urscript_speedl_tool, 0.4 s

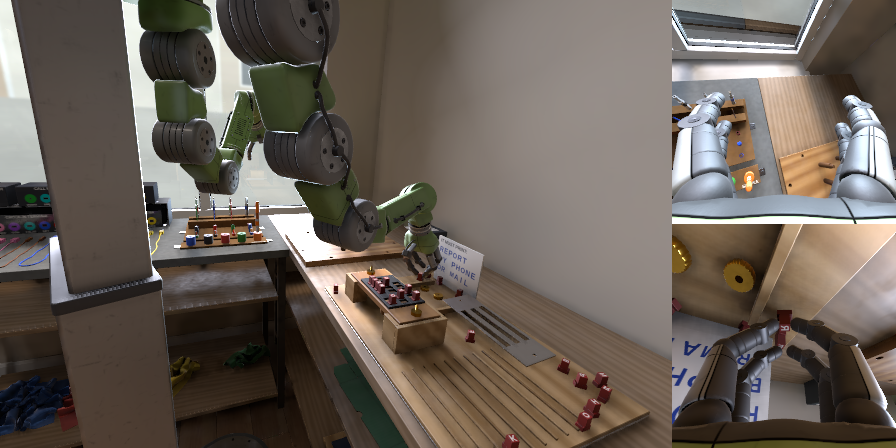R 288 379 880, 26 91 31, -76 0 65, 11, tips 18 -12 147, 18 15 147, -18 10 146, -18 -10 146. L -272 74 1289, 10 62 78, 96 -26 8, 126, tips 18 74 147, 18 -74 147, -18 -74 147, -18 74 147. Base. Camera 425, 1 27 96, 100 -5 0

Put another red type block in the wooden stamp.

speedl(in_tool([-0.009, 0.002, -0.021, 0.00, 0.00, 0.00]), a=5) # right
rq_move(237) # right
set_thumb([0.000, 0.006, -0.002]) # right
set_index([0.000, -0.003, -0.001]) # right
set_middle([0.000, -0.006, -0.002]) # right
set_ring([0.000, 0.004, -0.002]) # right
speedl(in_tool([0.000, 0.000, 0.000, 0.00, 0.00, 0.00]), a=5) # left
rq_move(0) # left
set_thumb([0.000, 0.000, 0.000]) # left
set_index([0.000, 0.000, 0.000]) # left
set_middle([0.000, 0.000, 0.000]) # left
set_ring([0.000, 0.000, 0.000]) # left
set_base([0.000, 0.000, 0.000])
